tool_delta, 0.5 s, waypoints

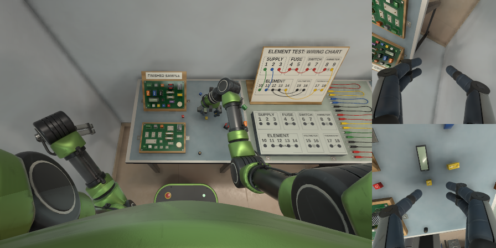R 126 823 445, 7 100 0, 100 -7 -3, 47, tips 0 -33 146, 12 32 147, -12 32 146. L -419 652 261, 3 91 42, -93 18 -33, 48, tips 0 33 145, 12 -32 147, -12 -32 147. Base. Head 0 65. Camera 851, 0 91 42, 100 0 0

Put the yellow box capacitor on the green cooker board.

R535551522505499522501t500501499i500501500m500500500 L500500500t500500500i500500500m500500500 B500500500
